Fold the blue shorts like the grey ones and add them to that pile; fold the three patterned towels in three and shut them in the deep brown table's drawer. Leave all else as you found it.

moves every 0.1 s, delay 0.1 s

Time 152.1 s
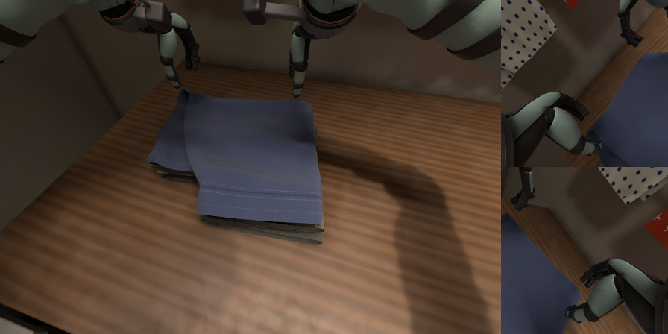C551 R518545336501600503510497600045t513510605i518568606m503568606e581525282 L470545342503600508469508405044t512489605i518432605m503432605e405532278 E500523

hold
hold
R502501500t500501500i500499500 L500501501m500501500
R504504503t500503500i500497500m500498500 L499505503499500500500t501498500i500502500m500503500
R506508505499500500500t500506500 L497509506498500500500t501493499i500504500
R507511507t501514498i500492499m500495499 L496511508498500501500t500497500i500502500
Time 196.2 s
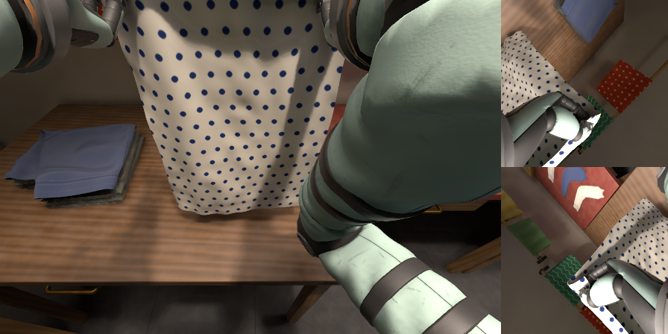C546 R520500316500447585500585553000t512543601i518546605m502545604e528569287 L464500316500447585500415447000t513460602i518455605m503458603e396495257 E500529

hold
hold
hold
R502498499
hold
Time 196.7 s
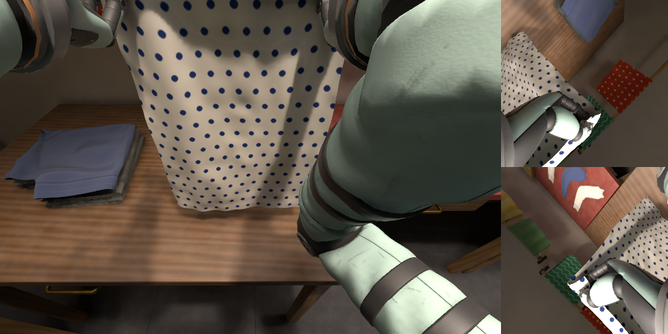C546 R520500316500447585500585553000t512543601i518546605m502545604e528569288 L464500316500447585500415447000t513460602i518455605m503458603e396495257 E500529

hold
hold
hold
hold
hold
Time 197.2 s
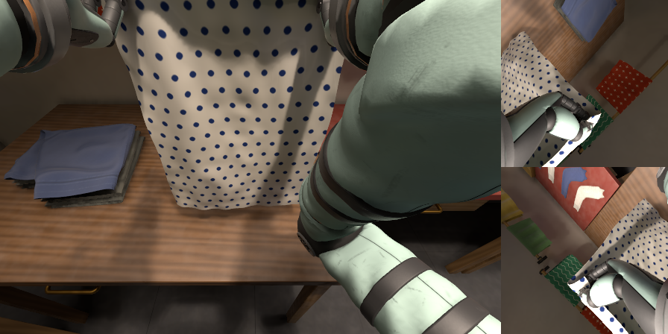C546 R521500316500447585500585553000t512543601i518546605m502545604e528569288 L464500316500447585500415447000t513460602i518455605m503458603e396495257 E500529

hold
hold
hold
hold
hold
